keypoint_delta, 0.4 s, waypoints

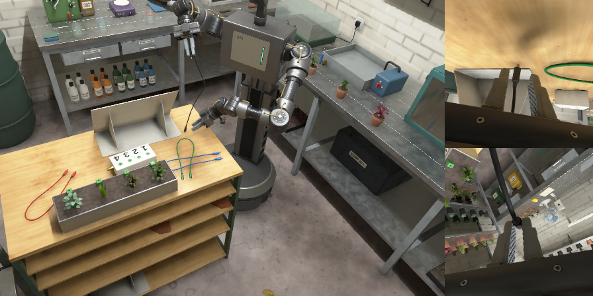R -80 728 1315, 21 61 -76, 97 -25 6, 12. L -64 1213 1407, -72 69 -4, 0 -6 -100, 28. Base. Camera 1257, 5 69 72, 100 -7 0

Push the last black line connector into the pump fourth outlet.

R500500500511497501489502500 L465526506490484490486485489
